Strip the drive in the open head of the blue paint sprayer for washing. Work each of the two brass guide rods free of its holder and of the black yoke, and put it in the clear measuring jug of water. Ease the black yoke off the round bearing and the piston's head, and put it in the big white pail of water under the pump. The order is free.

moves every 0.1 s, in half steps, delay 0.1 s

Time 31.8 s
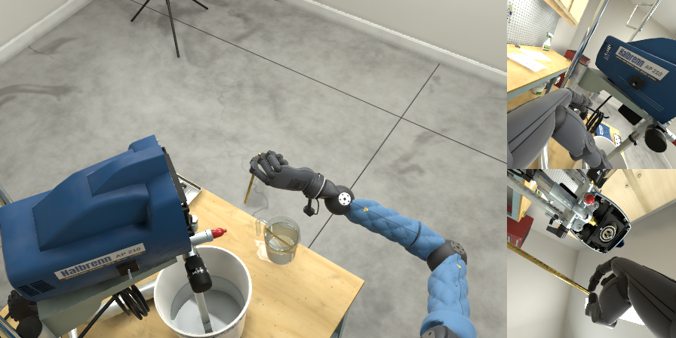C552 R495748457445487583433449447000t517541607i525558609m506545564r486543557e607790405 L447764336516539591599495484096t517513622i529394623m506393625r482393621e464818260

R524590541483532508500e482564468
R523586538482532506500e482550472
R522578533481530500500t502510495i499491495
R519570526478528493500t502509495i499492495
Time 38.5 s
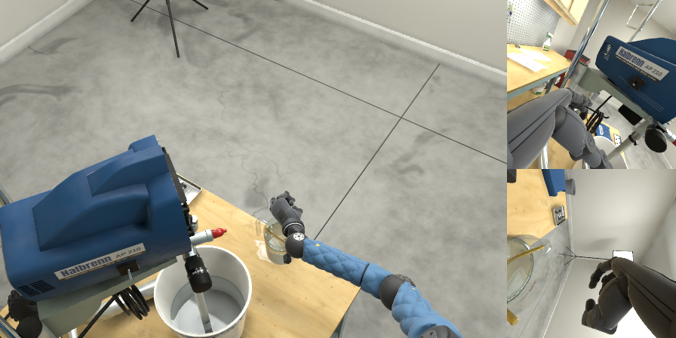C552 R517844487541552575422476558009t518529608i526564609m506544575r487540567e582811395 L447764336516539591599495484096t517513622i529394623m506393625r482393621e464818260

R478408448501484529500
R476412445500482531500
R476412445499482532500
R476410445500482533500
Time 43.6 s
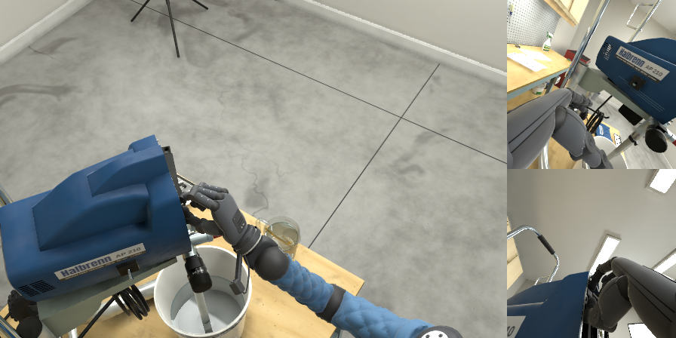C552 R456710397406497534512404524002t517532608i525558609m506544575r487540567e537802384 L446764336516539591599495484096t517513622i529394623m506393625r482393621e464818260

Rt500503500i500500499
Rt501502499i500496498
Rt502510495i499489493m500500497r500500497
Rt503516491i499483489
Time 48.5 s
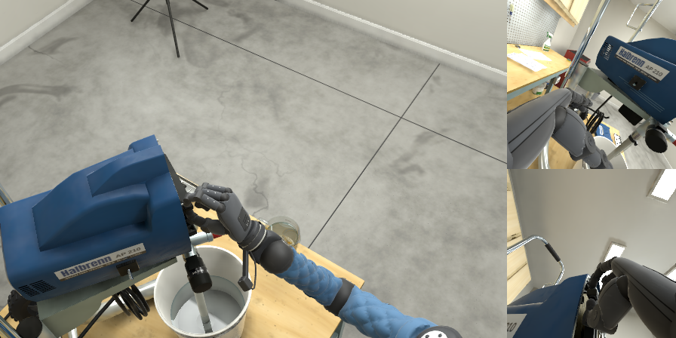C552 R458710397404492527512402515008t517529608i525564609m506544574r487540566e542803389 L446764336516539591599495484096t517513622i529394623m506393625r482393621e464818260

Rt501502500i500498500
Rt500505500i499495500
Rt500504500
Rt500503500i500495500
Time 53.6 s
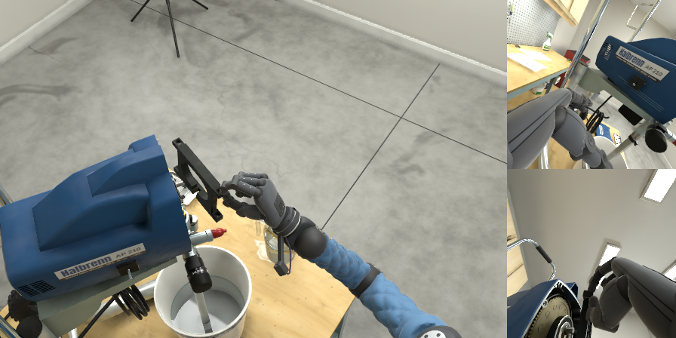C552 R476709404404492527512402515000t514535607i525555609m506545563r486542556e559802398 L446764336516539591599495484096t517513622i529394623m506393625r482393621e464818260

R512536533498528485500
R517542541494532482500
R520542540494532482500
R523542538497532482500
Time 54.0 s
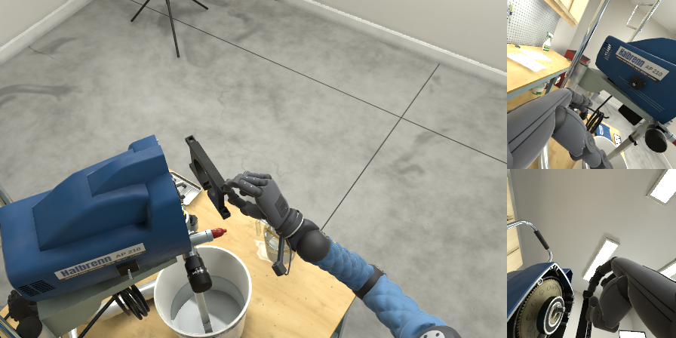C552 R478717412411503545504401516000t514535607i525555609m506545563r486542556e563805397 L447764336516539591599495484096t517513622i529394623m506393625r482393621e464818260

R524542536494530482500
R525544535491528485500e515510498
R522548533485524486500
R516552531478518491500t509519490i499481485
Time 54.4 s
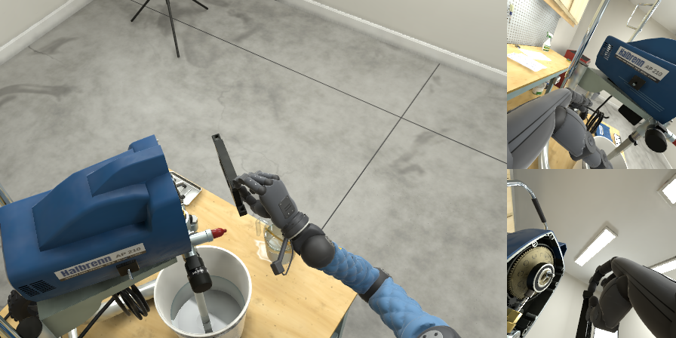C552 R483727420422515561497402521000t514535607i525555609m506545563r486542556e566807397 L447764336516539591599495484096t517513622i529394623m506393625r482393621e464818260

R509554527470512495500
R506558525465510495500
R507562523464510497500
R504560519465508499500e492518479
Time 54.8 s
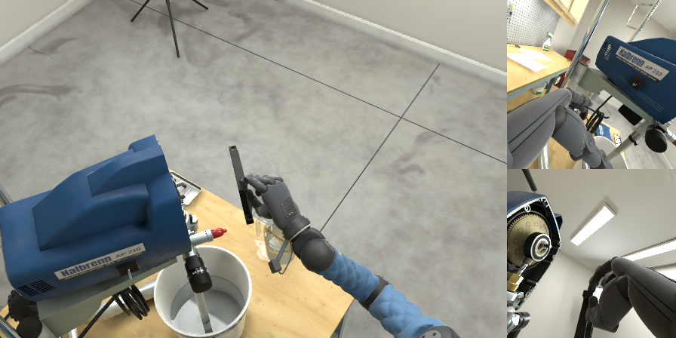C552 R486740427430533563495409542000t515535607i525555609m506545563r486542556e565811393 L446764336516539591599495484096t517513622i529394623m506393625r482393621e464818260

R500558514466504502500
R497556512465502504500
R492556509465502504500
R491554506465502504500
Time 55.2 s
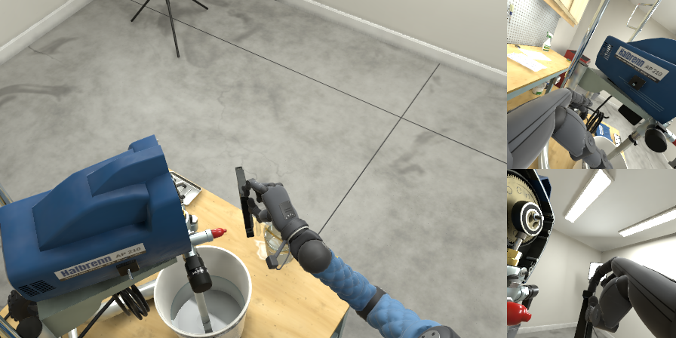C552 R486756431431550553498426567000t515535607i525555609m506545563r486542556e562816386 L447764336516539591599495484096t517513622i529394623m506393625r482393621e464818260

R491554504465502507500
R490556501465502507500
R488558500465502507500
R487558499465502507500e484512473
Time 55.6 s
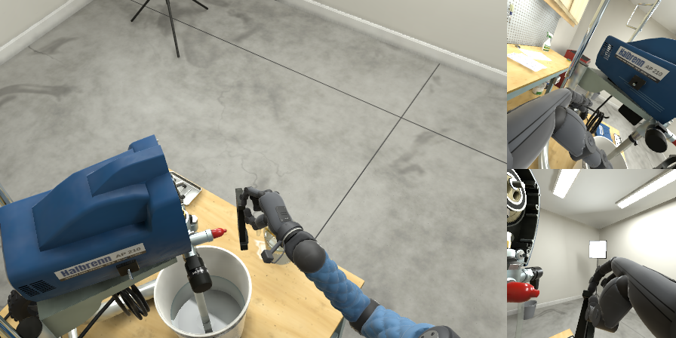C552 R484768432430558541502444583000t515535607i525555609m506545563r486542556e559819381 L447764336516539591599495484096t517513622i529394623m506393625r482393621e464818260

R484560499465504507500t508521489i499480484e484512473
R482562496465504507500e488510478
R481558493467504508500e500504493
R489534495479502503500e505500503
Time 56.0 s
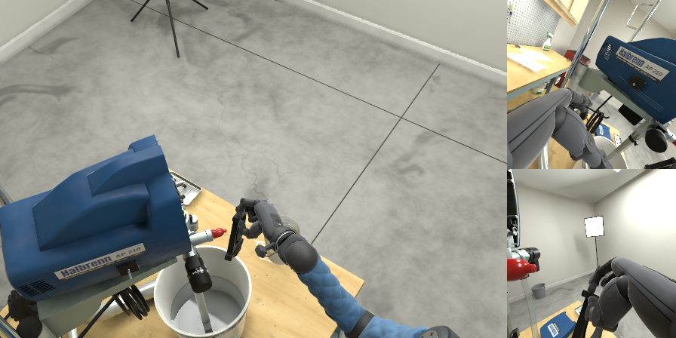C552 R479784431426563524507471595000t516535608i525554609m506545563r486542556e557823375 L446764336516539591599495484096t517513622i529394623m506393625r482393621e464818260

R499508497t508522487i499480483e502498504
R502496497500500500500e499498502
hold
R498498496500498500500
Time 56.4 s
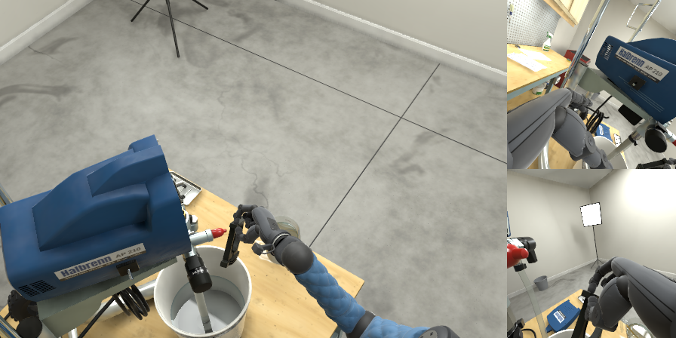C552 R478787431426564521508477597000t516535608i525554609m506545563r486542556e558823376 L447764336516539591599495484096t517513622i529394623m506393625r482393621e464818260

R486514484500488500500
R472532469500478500500
R468542461500474500500
R467544463500472500500
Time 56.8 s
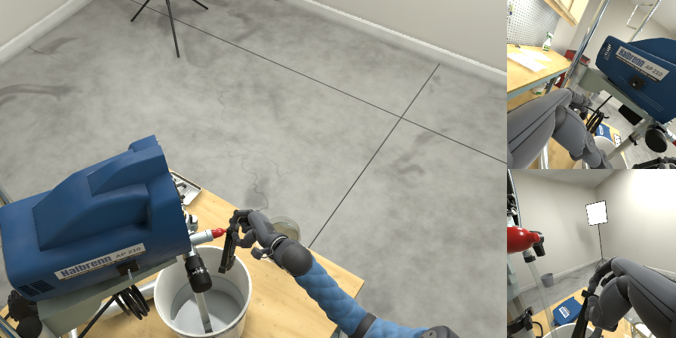C552 R475791428425564515499477597000t516535608i525554609m506545563r486542556e559824374 L446764336516539591599495484096t517513622i529394623m506393625r482393621e464818260

R468546464500472500500
R469548467502474501500
R471550470501476503500
R475556475499480502500
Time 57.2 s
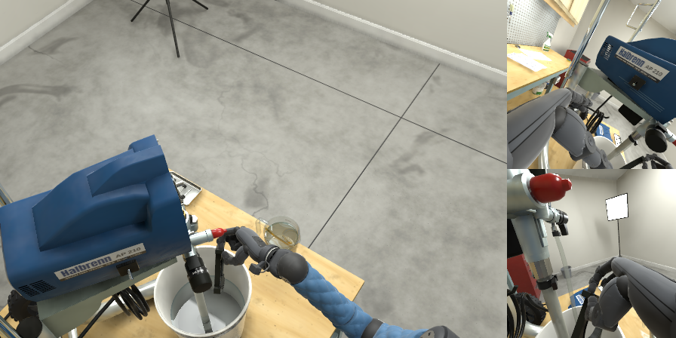C552 R466803419423564498477477595000t516535608i525554609m506545563r486542556e566828371 L446764336516539591599495484096t517513622i529394623m506393625r482393621e464818260

R479560480500484500500e523506498
R485562486500486500500
R491564492501490498500
R494566494501492498500
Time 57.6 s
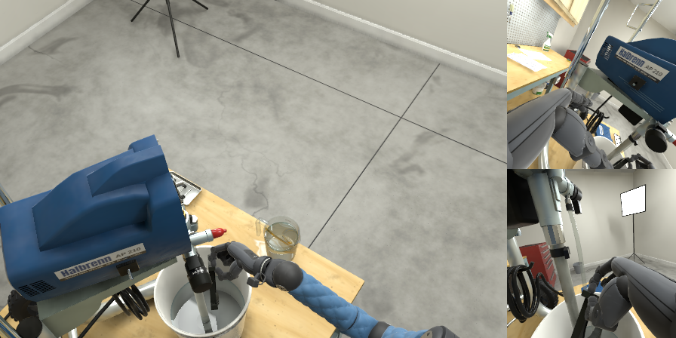C552 R462815415424564489467477592000t516535608i525554609m506545563r486542556e570829370 L446764336516539591599495484096t517513622i529394623m506393625r482393621e464818260

R498564496500496496500
R500562500501498494500
R501554498501498494500
R502550497501498491500
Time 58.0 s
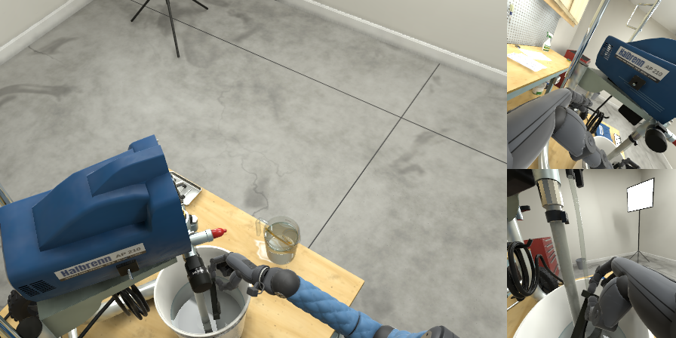C552 R461831415427567486463478590000t516535608i525554609m506545563r486542556e573831368 L446764336516539591599495484096t517513622i529394623m506393625r482393621e464818260

R503542495503500488500
R503540495503500488500
R503538495503500488500
R504536498503500488500
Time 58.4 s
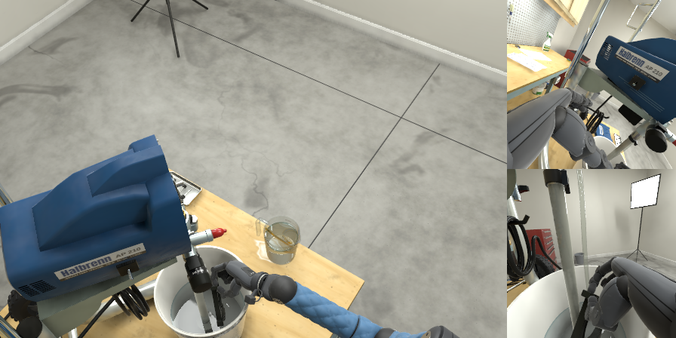C552 R462842414433573487460479589000t516535608i525554609m506545563r486542556e573831367 L446764336516539591599495484096t517513622i529394623m506393625r482393621e464818260

R502520497
hold
hold
hold
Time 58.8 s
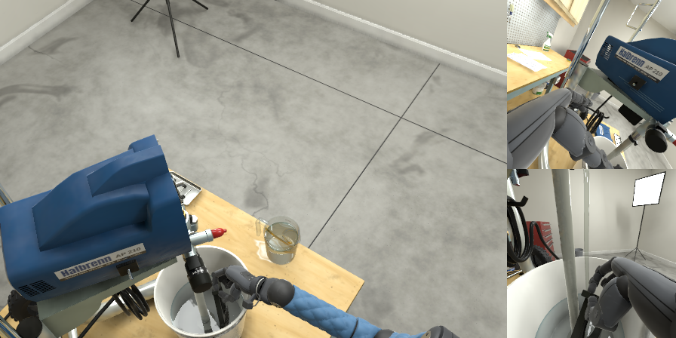C552 R462846414436576488459480589000t516535608i525554609m506545563r486542556e573831366 L446764336516539591599495484096t517513622i529394623m506393625r482393621e464818260

Rt509523486
hold
R500498500
hold
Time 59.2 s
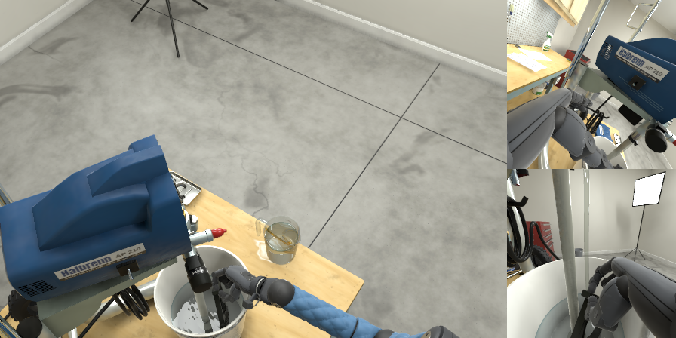C552 R462846414436576488459480589000t516536608i525554609m506545563r486542556e573831366 L446764336516539591599495484096t517513622i529394623m506393625r482393621e464818260

hold
hold
Rt505512494i499488492
Rt500499500i500499500
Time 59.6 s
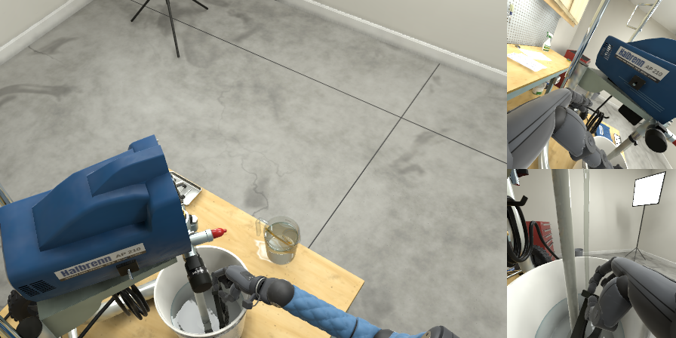C552 R462846414436576488459480589000t516536608i525554609m506545563r486542556e573831366 L446764336516539591599495484096t517513622i529394623m506393625r482393621e464818260

Ri500501500
Rt500498500i500502500
Rt500498500i500503500
Rt500497500i500503500
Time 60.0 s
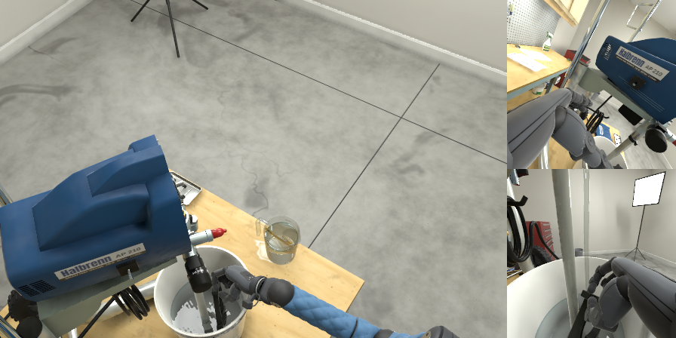C552 R462846414436576488459480589000t515533609i525555609m506545563r486542556e573831366 L446764336516539591599495484096t517513622i529394623m506393625r482393621e464818260

Rt501493499i501509500m500499504r500499504
Rt501494499i501509499m500500506r500498506
Rt502496499i501507500m500500506r500498508
Rm500500506
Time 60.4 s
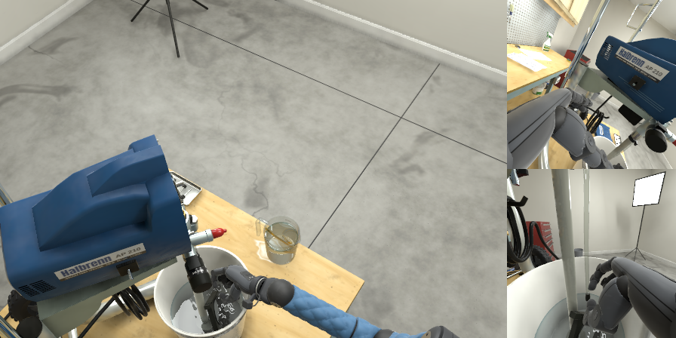C552 R462846414436576488459480589010t516527608i525564609m506544567r487541561e573831366 L446764336516539591599495484096t517513622i529394623m506393625r482393621e464818260

Rt501500500m500500506r500500504
hold
Rm500500503r500500502
hold
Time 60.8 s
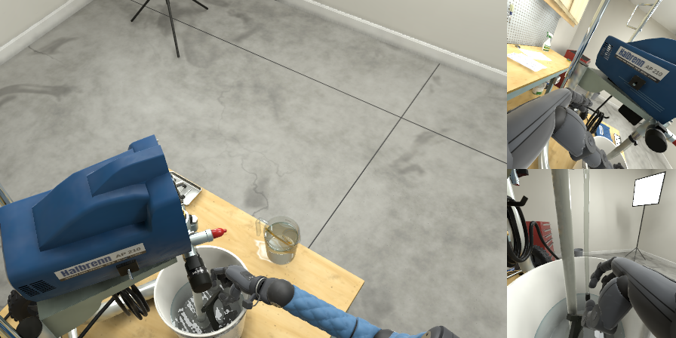C552 R462846414436576488459480589011t517527608i526565609m506544574r487540566e573831366 L446764336516539591599495484096t517513622i529394623m506393625r482393621e464818260

R503484499
R508458503
R514436504
R522426507e508484533
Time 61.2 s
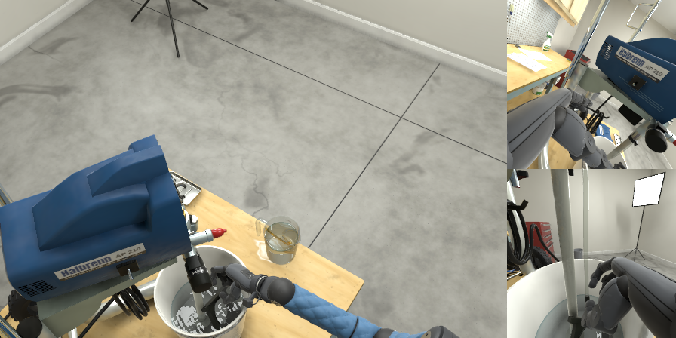C552 R463841415436576488460480589011t517527608i526565609m506544575r487540567e573830368 L446764336516539591599495484096t517513622i529394623m506393625r482393621e464818260

R529420511e512482538
R538418514e513482539
R548422518e519482538
R556426523e528480539
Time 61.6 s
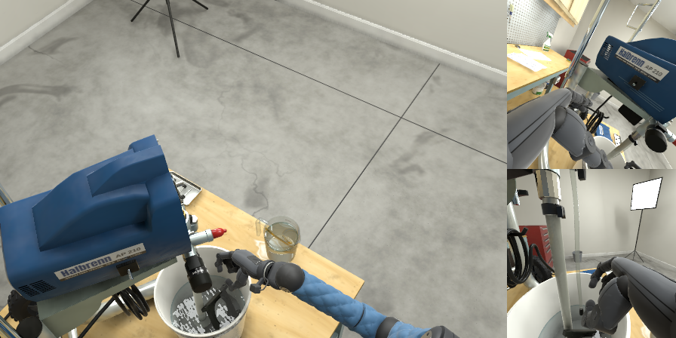C552 R470824417436576488460480589011t517527608i526565609m506544575r487540567e577827376 L446764336516539591599495484096t517513622i529394623m506393625r482393621e464818260

R561430526e533476537
R566434527e537476535
R552450518
R525476506
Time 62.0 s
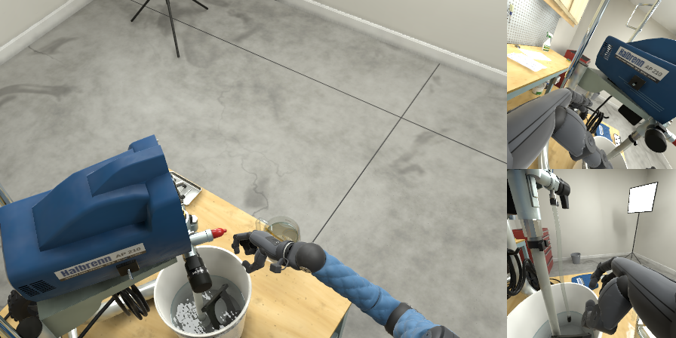C552 R483810423436576488460480589011t517527608i526565609m506544575r487540567e585822383 L447764336516539591599495484096t517513622i529394623m506393625r482393621e464818260

R504492500
hold
hold
hold
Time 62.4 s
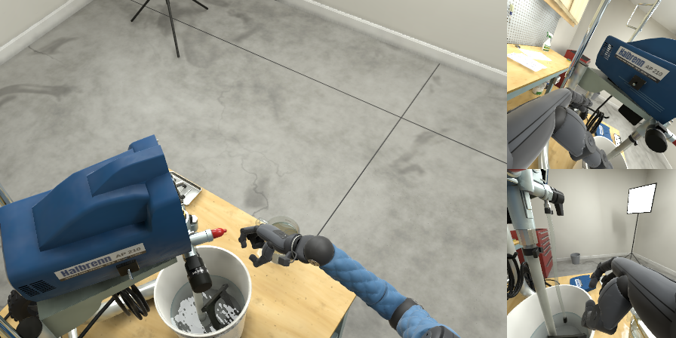C552 R484809424436576488459480589011t517527608i526565609m506544575r487540567e586822383 L446764336516539591599495484096t517513622i529394623m506393625r482393621e464818260

hold
hold
hold
hold
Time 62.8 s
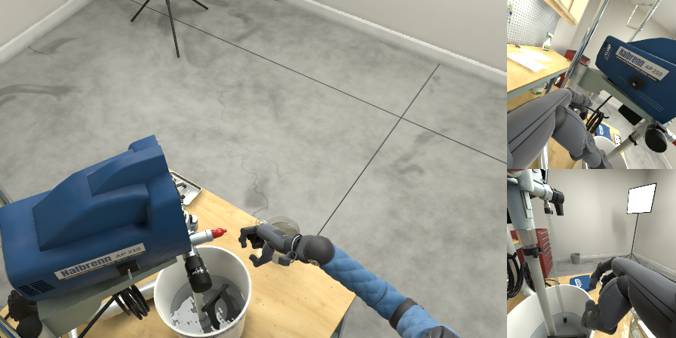C552 R484809424436576488459480589011t517527608i526565609m506544575r487540567e586822383 L447764336516539591599495484096t517513622i529394623m506393625r482393621e464818260

hold
hold
hold
hold
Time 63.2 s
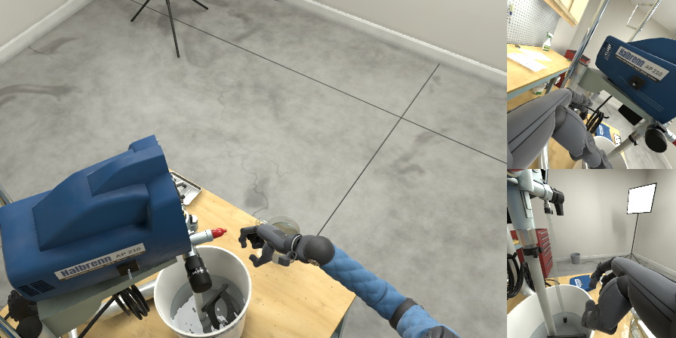C552 R484809424436576488459480589011t517527608i526565609m506544575r487540567e586822383 L447764336516539591599495484096t517513622i529394623m506393625r482393621e464818260

hold
hold
hold
hold
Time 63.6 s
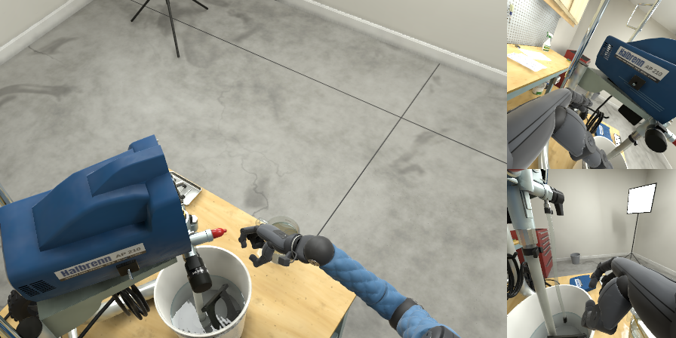C552 R484809424436576488459480589011t517527608i526565609m506544575r487540567e586822383 L447764336516539591599495484096t517513622i529394623m506393625r482393621e464818260

done
